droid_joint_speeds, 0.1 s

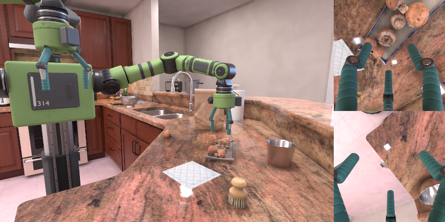R joints 122 14 -90 88 -59 98 -104, 413 2 284, 0 0 -100, 0 100 0, 102. L joints -40 115 20 71 116 -77 4, 442 553 108, 0 -1 -100, -24 97 -1, 68. Torso joints 760. Camera 934 -25 299, -83 53 -15, 54 84 -1

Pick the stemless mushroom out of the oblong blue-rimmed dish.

[0.00, 0.00, 0.00, -0.01, 0.00, 0.00, -0.01, 0.00, -0.60, 0.22, 0.19, -0.47, 0.38, -0.07, -0.29, 0.33, 0.000]
